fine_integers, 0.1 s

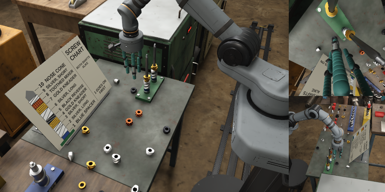R 595 -210 128, -2 0 -100, -100 8 2, 47. Base. Camera 265 612 841, 23 -67 -70, -95 -32 -1
59537,-20971,12755,21210,-23018,-263,4667,0,0,0

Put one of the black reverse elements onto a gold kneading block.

60169,-20972,7655,20632,-23602,-87,4667,0,1,0
